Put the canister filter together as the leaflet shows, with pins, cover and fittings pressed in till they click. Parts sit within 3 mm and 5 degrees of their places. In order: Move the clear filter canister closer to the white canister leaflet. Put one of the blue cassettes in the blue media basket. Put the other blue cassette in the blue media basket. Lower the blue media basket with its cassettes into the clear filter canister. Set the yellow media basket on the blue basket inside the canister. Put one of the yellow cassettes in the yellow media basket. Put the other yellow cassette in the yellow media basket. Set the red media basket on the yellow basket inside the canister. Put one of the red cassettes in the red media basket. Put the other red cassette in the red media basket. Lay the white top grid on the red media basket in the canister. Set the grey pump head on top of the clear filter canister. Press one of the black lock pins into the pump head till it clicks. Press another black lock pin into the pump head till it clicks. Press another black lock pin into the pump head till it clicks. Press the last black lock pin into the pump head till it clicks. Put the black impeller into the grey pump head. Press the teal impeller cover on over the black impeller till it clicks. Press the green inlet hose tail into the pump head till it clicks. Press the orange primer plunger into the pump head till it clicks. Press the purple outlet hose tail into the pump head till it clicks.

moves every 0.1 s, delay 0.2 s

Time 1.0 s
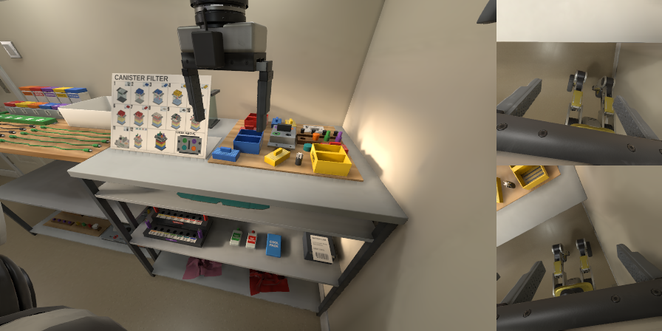C535 R577493306500600500592500460110e541472253 L491526324500600500592500460110e423484305 E524535

hold
R500498500 L500498500
R500494500e500494500 L500494500e500494500
R500488500e499487500 L500488500e500487500
R500482500e499481500 L500483500e500482500
R500478500e501479500 L500478500e500479500
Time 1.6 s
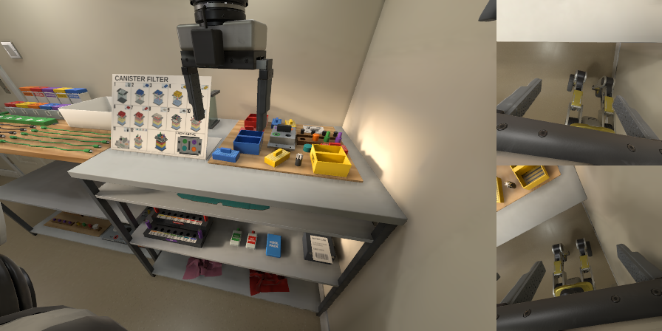C535 R577493305500600500592500460110e541472253 L491525324500600500592500460110e423484305 E524535

R500474500e505478499 L500473500e501478499
R500476500e504479499 L500476500e501479499
R500480500e501480500 L500480500e500480500
R500481500e500480500 L500481500e500480500
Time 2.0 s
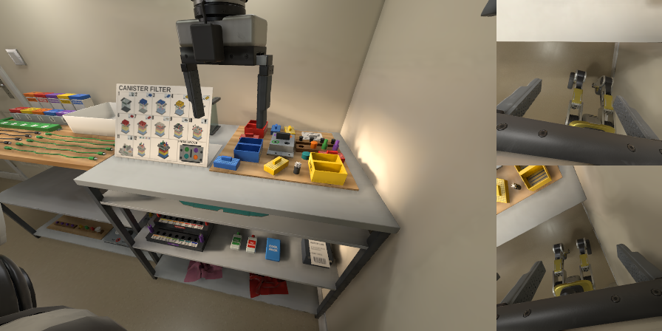C535 R577491306500600500592500460110e543472253 L491524324500600500592500460110e423483304 E524535

R500480500e501479499 L500480500e500480500
R500480500e499480500 L500481500e500480500
R500480500e498481501 L500481500e500480500
R500481500e499480501 L500480500e500480500
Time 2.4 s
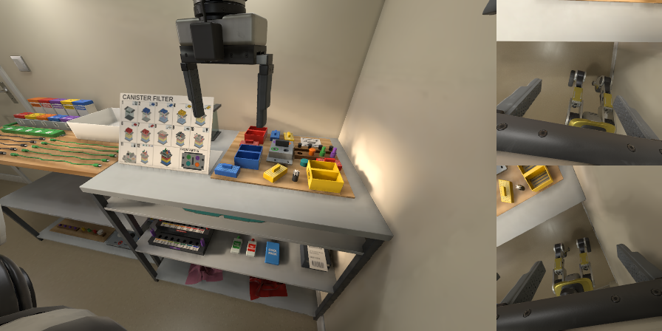C535 R577491306500600500592500460110e543472253 L491524324500600500592500460110e423483304 E524535

R500480500e500480500 L500480500e500480500
R500479500e501479499 L500479500e500480500
R500480500e499480500 L500480500e500480500
R500480500e499480500 L500480500e500480500
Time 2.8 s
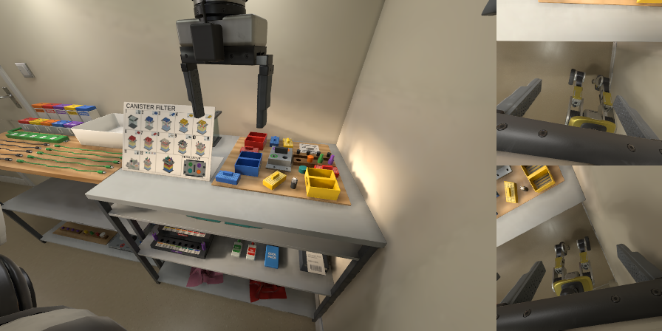C535 R577491306500600500592500460110e543472253 L491524324500600500592500460110e423483304 E524535

R500481500e499480501 L500481500e500480500
R500481500e499481501 L500481500e500480500
R500484500e497481501 L500484500e499481501
R500489500e495483500 L500489500e499484501
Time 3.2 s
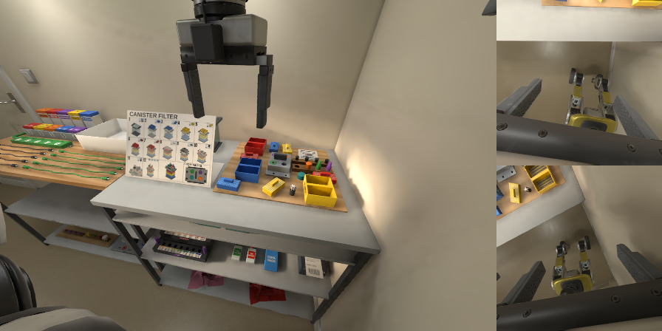C535 R577491306500600500592500460110e542472253 L491524324500600500592500460110e423483304 E524535

R500495500 L500495500
hold
hold
hold
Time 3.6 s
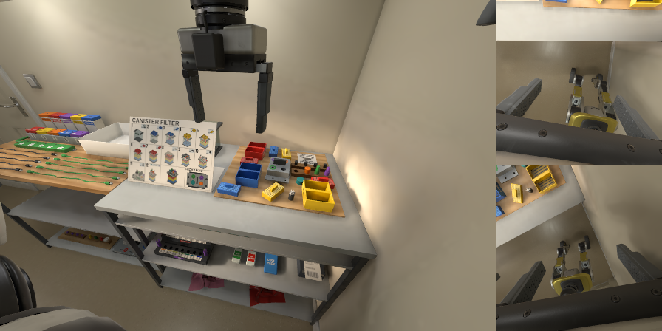C535 R577493306500600500592500460110e541472253 L491526324500600500592500460110e423484305 E524535

R500499500
hold
B500500507
B500500522
B500500539
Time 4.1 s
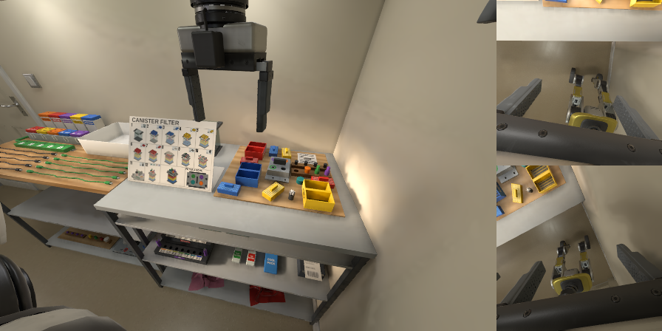C535 R577493306500600500592500460110e541472253 L491526324500600500592500460110e423484305 E524535

R498500501 L498500500 B500500552
L498500500 B500500561
B500500565
R499499500 B500500563
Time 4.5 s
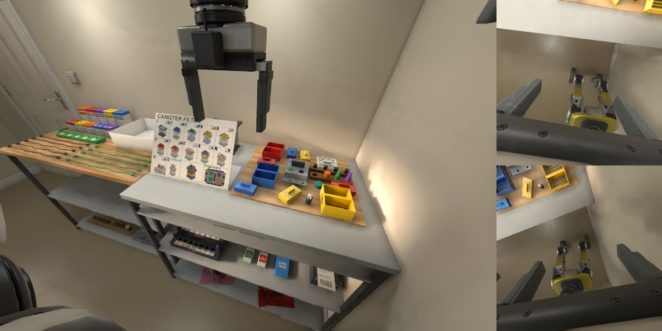C535 R577493306500600500592500460110e541472253 L491526324500600500592500460110e423484305 E524535

B500500555
B500500543
B500500527
R502500499 B500500511
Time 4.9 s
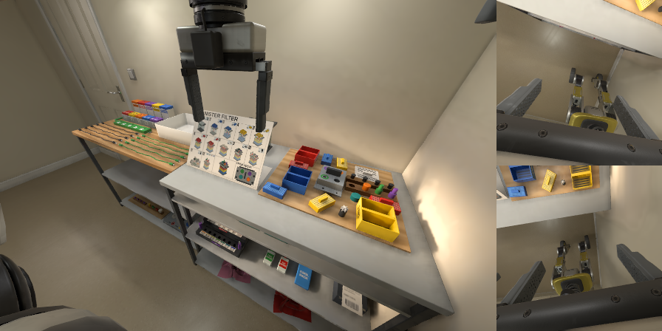C535 R577493306500600500592500460110e541472253 L491526324500600500592500460110e423484305 E524535

L502499500 B501500506
B504500512
B506500522
L499501501 B509500532
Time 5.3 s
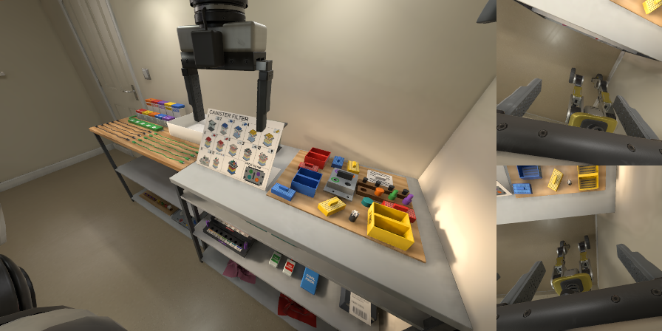C535 R577493306500600500592500460110e541472253 L492525324500600500592500460110e423484305 E524535

B511501541
L499500501 B513501549
R499500501 B514501555
R499500501 L499500500 B516501561
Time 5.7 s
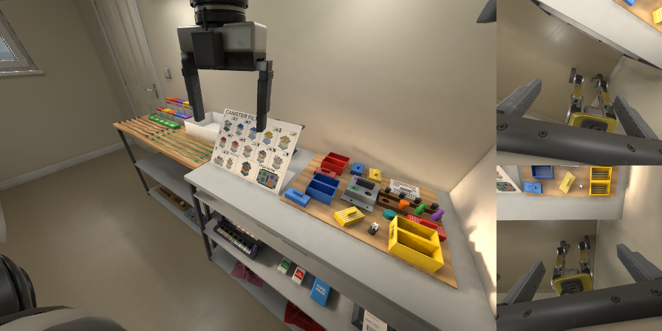C535 R577493306500600500592500460110e541472253 L491526324500600500592500460110e423484305 E524535

B518501567
B519501572
B519501575
L499500500 B520501578
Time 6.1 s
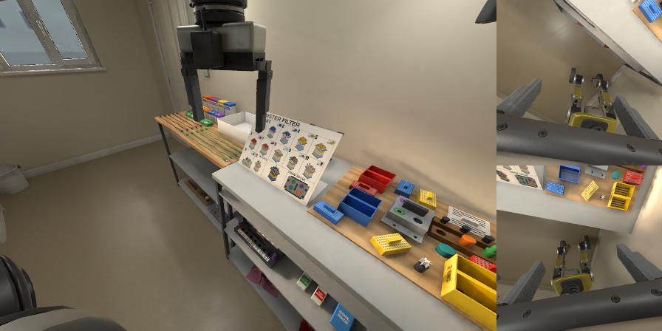C535 R577493306500600500592500460110e541472253 L491526324500600500592500460110e423484305 E524535

B521501580
B521502580
B521502579
B520502577
